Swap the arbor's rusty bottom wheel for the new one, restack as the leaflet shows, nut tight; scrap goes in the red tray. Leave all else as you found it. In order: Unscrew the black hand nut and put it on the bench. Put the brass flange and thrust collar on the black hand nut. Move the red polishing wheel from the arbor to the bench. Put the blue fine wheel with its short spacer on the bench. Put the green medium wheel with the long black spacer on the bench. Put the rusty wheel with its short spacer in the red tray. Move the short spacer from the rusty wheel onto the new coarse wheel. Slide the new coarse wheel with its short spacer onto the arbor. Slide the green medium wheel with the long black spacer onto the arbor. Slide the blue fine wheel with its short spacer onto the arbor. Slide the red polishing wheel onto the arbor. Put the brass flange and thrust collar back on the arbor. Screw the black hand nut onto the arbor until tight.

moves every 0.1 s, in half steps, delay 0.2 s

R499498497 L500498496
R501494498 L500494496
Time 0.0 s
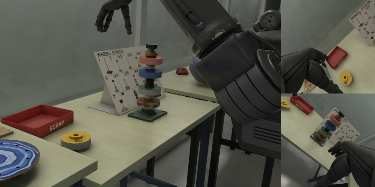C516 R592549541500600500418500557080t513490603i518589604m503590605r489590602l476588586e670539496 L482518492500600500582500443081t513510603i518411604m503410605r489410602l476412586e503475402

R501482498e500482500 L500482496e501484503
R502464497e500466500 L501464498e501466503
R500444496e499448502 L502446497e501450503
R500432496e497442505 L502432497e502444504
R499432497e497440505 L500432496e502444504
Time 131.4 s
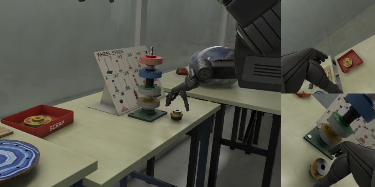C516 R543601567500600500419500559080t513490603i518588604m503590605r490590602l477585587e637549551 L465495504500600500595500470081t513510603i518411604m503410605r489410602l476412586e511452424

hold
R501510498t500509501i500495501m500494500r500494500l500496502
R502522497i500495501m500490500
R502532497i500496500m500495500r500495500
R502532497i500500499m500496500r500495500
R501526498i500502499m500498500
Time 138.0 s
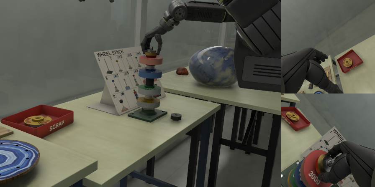C516 R513545579500600500406500535046t512512604i518570606m503570606r490563601l477566592e610503580 L465495504500600500595500470081t513510603i518411604m503410605r489410602l476412586e511452424

hold
Rt501517498i499492500m500493499
Rt500499500i500499500m500499500r500499500
Ri500501500m500501500r500501500l500501500
R502496497t500499500i500502500m500502500r500502500l500502500
R504478498t500499500i500502500m500502500r500503500l500503500
R502458501500498500500t500498500i500503500m500503500r500504500l500504500
R505436512t500491500i500508500m500507500r500512500l500507500
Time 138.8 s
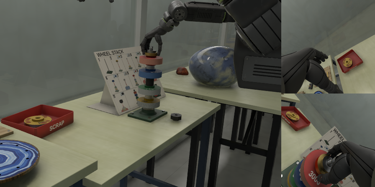C516 R513546579500600500406500535051t512509604i518573606m503572605r490564602l477568592e610503580 L465495504500600500595500470081t513510603i518411604m503410605r489410602l476412586e511452424

R509428524500496500500t500489500i500510500m500509500r500513500l500509499
R521452544500494500500t500492500i500506500m500505500r500511500
R535488559500494500500t500497500i500500499m500501500l500505498
R550536568500494500500i500497500
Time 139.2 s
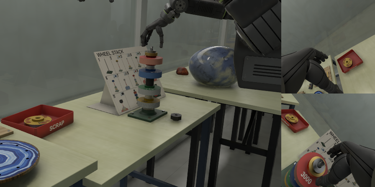C516 R514536582500600500406500533068t512500605i518582606m503580606r490577602l477577591e610503580 L465495504500600500595500470081t513510603i518411604m503410605r489410602l476412586e511452424

R561572566500494500500e553560484
R569596552500492500500i500499500
R574610536503492499500
R574614515503492499500
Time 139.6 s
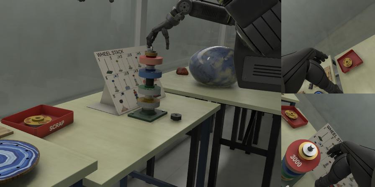C516 R521542593500600499404500529069t512498605i518580606m503580606r490580602l477580590e616510578 L465495504500600500595500470081t513510603i518411604m503410605r489410602l476412586e511452424

R574618496503492499500
R570618476500492500500e560574452
R563616455500492500500
R552610433500492500500
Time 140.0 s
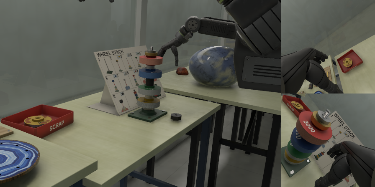C516 R533561596500600501403500525068t512498605i518579605m503580606r490580602l477580590e627521573 L465495504500600500595500470081t513510603i518411604m503410605r489410602l476412586e511452424

R545602415500490500500
R531596402500490500500
R520594398500490500500
R510598407497492501500
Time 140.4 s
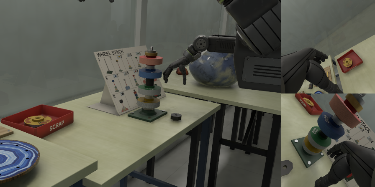C516 R542580585500600501402500520068t512498605i518579605m503580606r490580602l477580590e636532564 L465495504500600500595500470081t513510603i518411604m503410605r489410602l476412586e511452424

R502598420497492501500
R499586442497492501500
R499568462500494500500
R500542479
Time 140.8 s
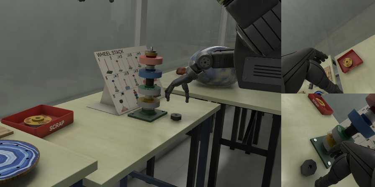C516 R543596571500600500401500515068t512498605i518579605m503580606r490580602l477580590e639538558 L465495504500600500595500470081t513510603i518411604m503410605r489410602l476412586e511452424

hold
hold
hold
hold
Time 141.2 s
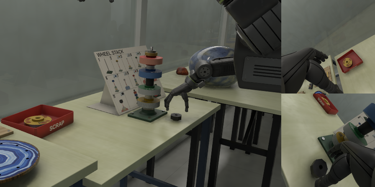C516 R543604568500600500401500513068t512498605i518579605m503580606r490580602l477580590e638542557 L465495504500600500595500470081t513510603i518411604m503410605r489410602l476412586e511452424

R500510500t501502500i500498500m500498500r500497500l500498501
R500522500t501503500i500499500m500499499
R502532501t501514501i500493501m500497500
R503532499t500501500i500499500m500499500
R501524498t500510500i500494500m500496500
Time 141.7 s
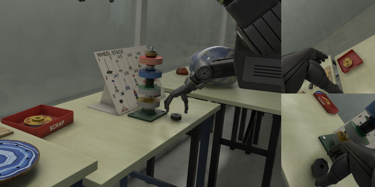C516 R543606568500600500401500514064t513501605i518578606m503578605r490577602l477578591e638542557 L465495504500600500595500470081t513510603i518411604m503410605r489410602l476412586e511452424

R502518497t500495499i500502499m500499500
Rt500496499
hold
R501500498i500501500
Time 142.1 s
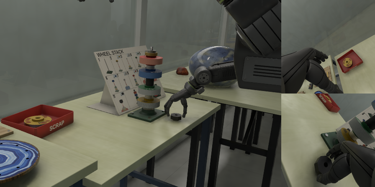C516 R543610568500600500401500513056t513506605i518575605m503576605r490577602l477578591e637544556 L465495504500600500595500470081t513510603i518411604m503410605r489410602l476412586e511452424

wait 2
Rt500507500i500493500m500494500r500493500l500495501
Rt500513500i500488500m500489500r500488500l500489501
Rt500513500i500488500m500488500r500487500l500489501
Rt500504500i500498500m500499500r500494500l500495500
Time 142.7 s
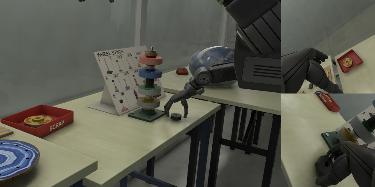C516 R543611568500600500401500513058t513504604i518575605m503575605r490575602l477576591e637545556 L465495504500600500595500470081t513510603i518411604m503410605r489410602l476412586e511452424

Rt501513498i500495499m500499499r500498500l500498500
Rt502525494i500489498m500496498
Rt502530492i500484497m500492498
Rt502527493m500491498
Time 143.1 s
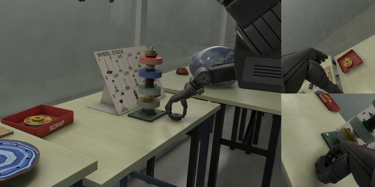C516 R543611568500600500401500513043t513512604i518568605m503568605r490564602l477566592e637545556 L465495504500600500595500470081t513510603i518411604m503410605r489410602l476412586e511452424

R500486496t502529492i499480497m500487498r500497500l500497500
R500466496500498500500
R496438486500490500500i499480496
R490408473500478500500
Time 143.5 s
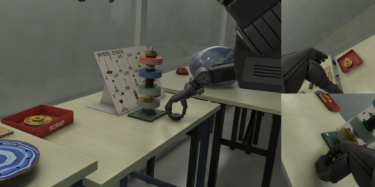C516 R543610568500600500401500514040t513515604i518568605m503568605r490564602l477565592e637544556 L465495504500600500595500470081t513510603i518411604m503410605r489410602l476412586e511452424

R484386460500468500500
R476372454500462500500
R471366453500458500500e480450539
R469362457500456500500e468466535
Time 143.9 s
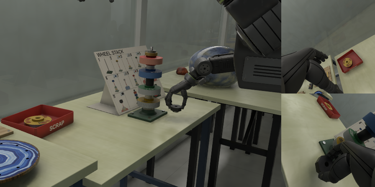C516 R542598565500600500400500504040t513514604i517567605m503567605r490561602l477563592e637537560 L465495504500600500595500470081t513510603i518411604m503410605r489410602l476412586e511452424

R465360464500456500500t502529491i500482496m501490497
R465358473498454499500
R462356482498454499500
R460356493498454499500
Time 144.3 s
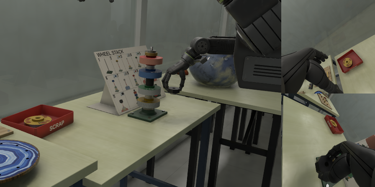C516 R536576558500600501402500481040t513514604i517567605m503567605r490561602l477563592e633530566 L465495504500600500595500470081t513510603i518411604m503410605r489410602l476412586e511452424

R458358505499454502500
R456360521499452502500
R455368538500452500500
R454376559500452500500
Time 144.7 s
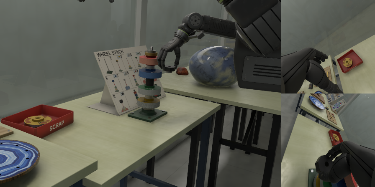C516 R530553557500600500410500456040t512515604i518567605m504568605r490561602l477563592e623520574 L465495504500600500595500470081t513510603i518411604m503410605r489410602l476412586e511452424

R450400578500452500500
R447434592499454502500
R448468586499460502500e409410501
R450498566501468503500e416442498
